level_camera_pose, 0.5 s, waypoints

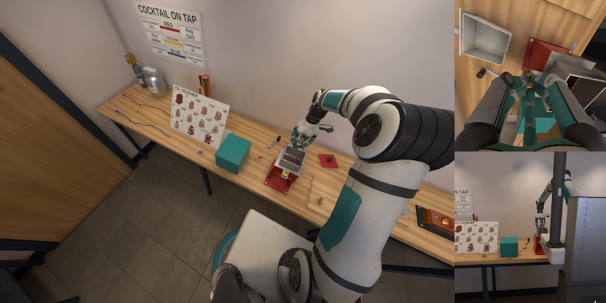R 367 633 470, -7 99 -13, -92 -12 -38, 12, tips 0 -15 146, 13 -4 147, 8 12 147, -8 11 146, -13 -4 147. Base. Camera 840, 0 83 55, 100 0 0
R592658367493599487408488462012t500500500i500500500m500500500r500500500l500500500 B500500500

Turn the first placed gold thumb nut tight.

R592661367493599487441485420013t500501500i499500499l499499500
